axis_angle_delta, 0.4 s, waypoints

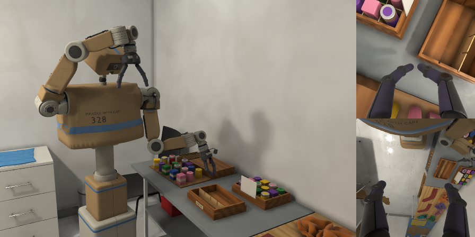R 238 58 649, 14 0 -99, 0 100 0, 126, tips 0 -74 146, 0 74 147. L 295 546 102, 39 15 -91, 30 -95 -2, 7, tips 0 12 146, 0 -12 147. Base. Camera 1473 -618 781, -78 59 -21, 61 80 1

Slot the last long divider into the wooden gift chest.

right position: 0.0 0.0 0.0
left position: -12.3 9.1 0.0; rotation: -0.02 0.02 1.00 19.9; gripper: 0.7; thumb: 0.0 0.0 0.0; index: 0.0 0.0 0.0
base: 0.0 0.0 0.0
